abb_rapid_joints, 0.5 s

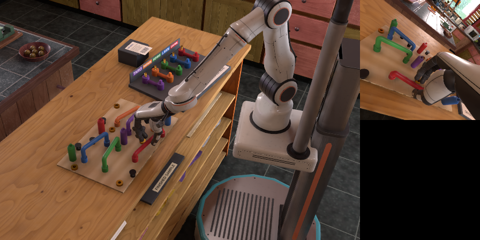R joints -40 11 125 -68 46 92, 514 243 56, 0 -1 -100, 93 -36 0, 27, tips 21 42 177, 34 90 178, 9 91 178, -14 57 94, -31 56 84. Torso joints 511. Base. Camera 160 1437 1234, 15 -74 -65, -97 -23 5
MoveAbsJ [-40.1,10.8,124.6,-68.2,46.1,92.1], vmax, fine, tool0;
g_MoveTo 27.5;
Set_thumb [21.1,41.9,176.8];
Set_index [33.9,90.5,178.0];
Set_middle [9.1,91.0,178.1];
Set_ring [-13.7,56.9,93.7];
Set_little [-30.5,55.5,84.4];
Set_torso [511.5];
Set_base [0.0,0.0,0.0];

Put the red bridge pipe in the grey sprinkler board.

MoveAbsJ [-40.2,11.5,124.9,-69.2,45.4,93.8], vmax, fine, tool0;
g_MoveTo 18.7;
Set_thumb [21.1,47.9,176.9];
Set_index [33.9,85.5,178.0];
Set_middle [9.1,86.0,178.1];
Set_ring [-13.8,57.0,94.2];
Set_little [-30.3,55.6,84.4];
Set_base [-0.2,0.0,0.0];
